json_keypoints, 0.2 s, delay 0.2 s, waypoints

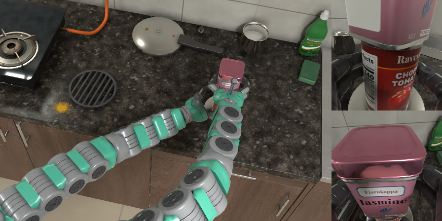R 742 -591 1131, 93 -12 -34, -13 -99 0, 68, tips 0 -48 145, 12 37 147, -12 37 147. L 747 -584 1028, 57 -82 -5, -82 -58 0, 68, tips 0 47 146, 12 -39 147, -12 -39 147. Camera -151 -393 2218, 57 0 -82, 8 -100 5
{"right": {"points": [630.0, -576.2, 1171.8, 747.6, -547.0, 1131.0, 736.2, -634.3, 1130.9], "thumb": [0.0, -47.7, 145.3], "index": [11.5, 37.5, 146.6], "middle": [-11.5, 37.4, 146.6]}, "left": {"points": [678.2, -485.6, 1034.2, 711.0, -609.0, 1028.1, 783.3, -558.2, 1028.3], "thumb": [0.0, 47.0, 145.6], "index": [11.5, -38.6, 146.6], "middle": [-11.5, -38.5, 146.6]}}

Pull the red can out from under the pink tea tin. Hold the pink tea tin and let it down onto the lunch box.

{"right": {"points": [629.9, -576.5, 1175.7, 746.6, -554.8, 1134.9, 737.1, -627.2, 1134.9], "thumb": [0.0, -15.7, 139.3], "index": [11.5, 10.5, 139.6], "middle": [-11.5, 10.4, 139.6]}, "left": {"points": [676.9, -485.3, 1034.4, 716.2, -604.3, 1027.8, 776.1, -561.8, 1028.1], "thumb": [0.0, 16.0, 139.6], "index": [11.5, -11.6, 140.6], "middle": [-11.5, -11.5, 140.6]}}
